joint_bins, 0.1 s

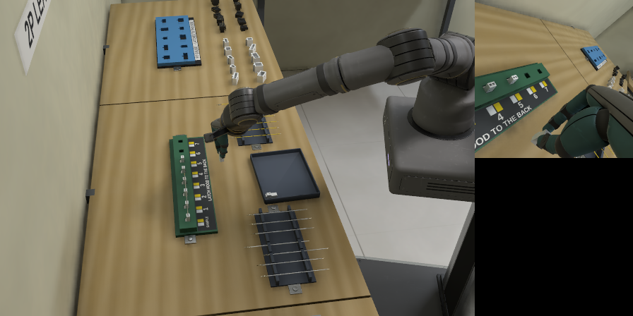R joints -60 63 -53 84 12 45 81, 556 114 867, 1 0 -100, 51 -86 1, 0, tips 13 31 105, 14 47 106, 5 37 56. Torso joints 567. Base. Camera 364 1084 1647, 12 -77 -63, -99 -16 0

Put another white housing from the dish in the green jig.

141 119 140 133 123 104 99 0 128 128 128 128 128 128 128 128 128 128 128 128 128
